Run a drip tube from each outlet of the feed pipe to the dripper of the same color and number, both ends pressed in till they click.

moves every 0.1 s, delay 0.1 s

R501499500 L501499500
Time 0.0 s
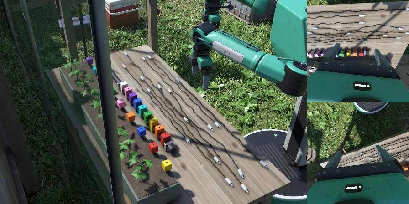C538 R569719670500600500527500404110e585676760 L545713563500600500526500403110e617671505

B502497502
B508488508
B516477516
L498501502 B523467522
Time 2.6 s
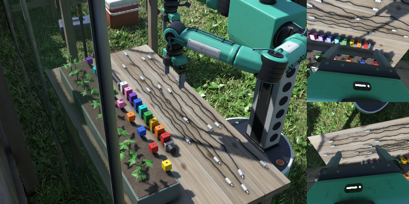C538 R519719675500600500547500412110e515676766 L518713565501600500546499411110e601671524

R509501492496503496500
R512502489495504494500e499500499
R514503486494506492500e499499499
R517502483492507490500e500499499
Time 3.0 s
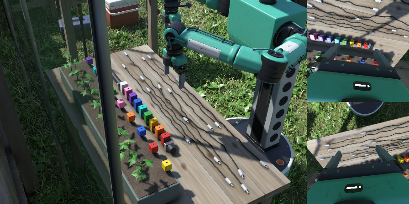C538 R522720672507600495542492410110e515677766 L518713565501600500546499411110e601671524

R520501480491509487500
R521499478490511485500e500501500
R522497475490513483500e500497499
R523494473490515481500e499501499
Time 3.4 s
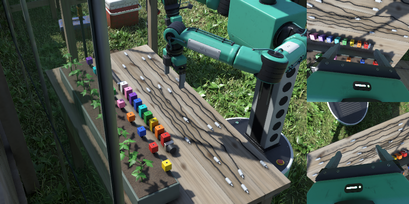C538 R531720661526594477523471407110e515676766 L518713565501600500546499411110e601671524

R522491470490518479500e499501499
R520487468489520477500e500501500
R516483467490522475500e499503500
R511480466491525472500e499503498
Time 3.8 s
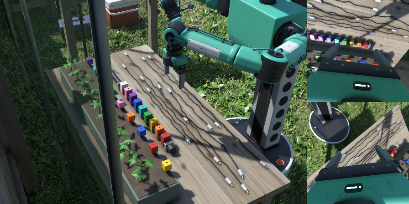C538 R540716648544576453485455412110e515677766 L518713565501600500546499411110e601671524

R504478465492527470500e499502499
R496476466492528468500e500501500
R487476467493530467500e500501500
R477478469494532465500e500501501
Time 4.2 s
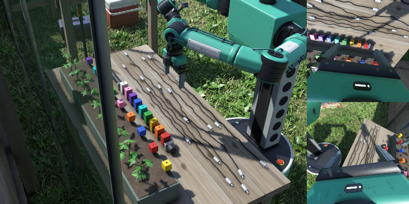C538 R540708634549551429439462431110e515677765 L518713565501600500546499411110e601671524

R467482473495534464500e499503498
R457488477497535463500e498504499
R450495484497536463500e499502499
R443503491497537463500
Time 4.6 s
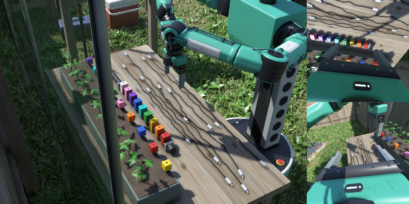C538 R526700622526523406403504474110e514677766 L518713565501600500546499411110e601671524

R438511499498538464500
R434518506499539466500e498497495
R433523511500540471500e495498489
R433527516503540474500e493495484
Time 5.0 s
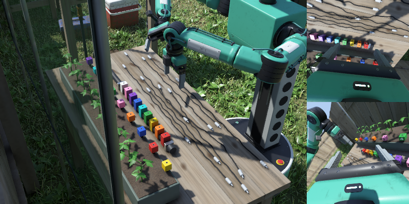C538 R499705621481517403420555526110e514676765 L518713565501600500546499411110e601671524

R437530521505539477500
R444533528508539480500
R455534535511538482500
R466533540513536484500
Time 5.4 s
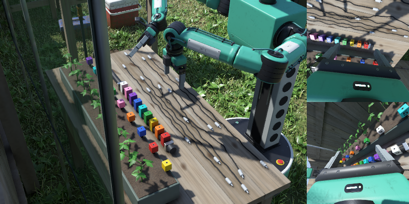C538 R471719631439538430472572563110e511673758 L518713565501600500546499411110e601671524

R475531545514535485500
R485527547515533486500e495487479
R494523547516531487500e495488478
R502517546516529489500e496488479
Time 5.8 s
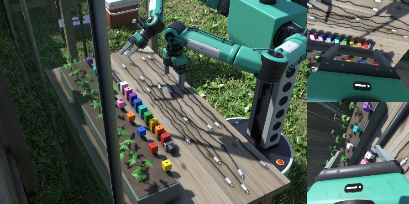C538 R459733650427564477526558577110e509668750 L518713565501600500546499411110e601671524

R508511544516526490500e497488480
R512506541516524490500e498489483
R515501536515521491500e498492483
R517498531515518492500e498493484
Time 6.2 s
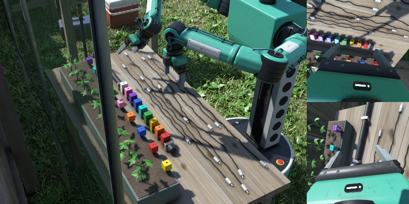C538 R462739670438576521564533570110e508663743 L518713565501600500546499411110e601671524

R517495527514516492500e498493484
R516493522512514493500e498495486
R515493518510512495500e499495489
R513493514508509496500
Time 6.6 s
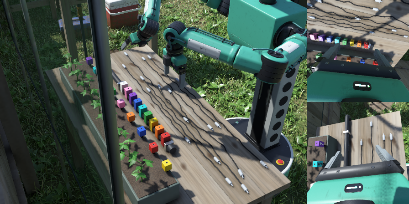C538 R470738683458574552583509555110e508659738 L518713565501600500546499411110e601671524

R510493510507507497500
R508494507505505498500
R505497504503503498500
R503498502
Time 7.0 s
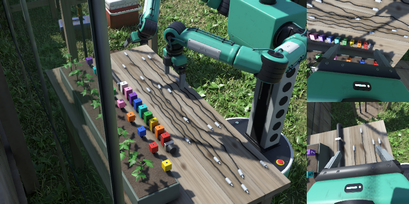C538 R473736686466571562588501547110e508659736 L518713565501600500546499411110e601671524

hold
hold
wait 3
R502498501
hold
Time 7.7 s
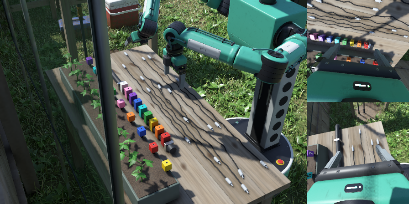C538 R474735687467571563589500546110e508658736 L518713565501600500546499411110e601671524

hold
hold
R499500499500500500460 L503504499499503498460
R497502499500500500460 L505509498499508496460
R495504499500500500460 L506514496498512494460
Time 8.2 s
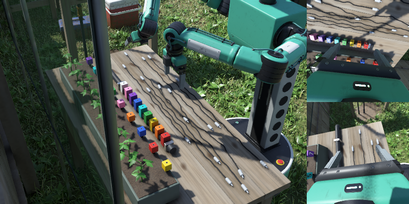C538 R474735687467571563589500546104e508659736 L519714564502600499545498411102e601671524

R493505498500500501460 L507518495498515492460
R493506498500500501460 L508520496497516491460
R494508499500500500476 L508521495497516491478
R494508499 L507520495497516491500
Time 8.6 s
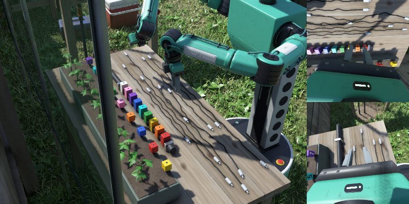C538 R470738686467571563589500546024e507660734 L521722562512599494524491403022e599675525

R494508499 L507520496497516491500e489500508
R494509499 L507520496497516491500e490493509
R495510500 L506520495498516491500e490496509
R495511500 L506520495498516491500e489496510
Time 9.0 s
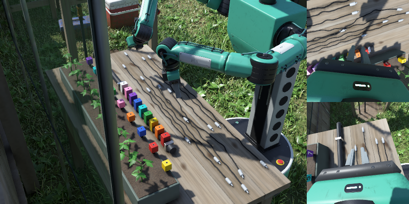C538 R467742686467571563589500546019e505662732 L524731560524596485498485401019e595675527

R495511499 L506520495497516491500e489497510
R495511500 L506520496497516492500e488503509
R496511500 L506521496497516492500
R496512500 L505520495497516491500
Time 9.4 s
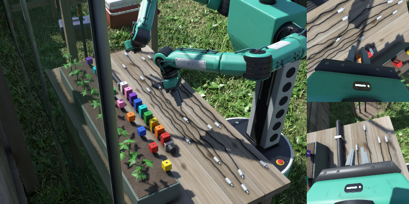C538 R464748686467571563589500546019e504666730 L526742558532591473468483407019e590675532

R496513500 L505520495497516491500e487504511
R496513501e497507492 L505520495498516491500e488497513
R496514501 L505520495498516491500e489500511
R497515501e496515498 L504520495497516492500
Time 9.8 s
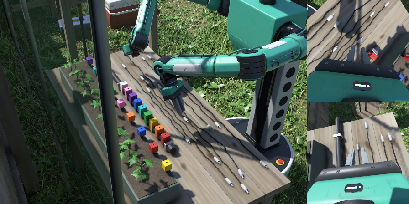C538 R462754686468571563589500546019e503668729 L528751556537585462447486417019e587675535

R497516502e495523501 L504521495497516492500
R497516503e496520500 L504521495497516491500
R497516503 L504521496497517491500
R497517503 L504520495498517491500
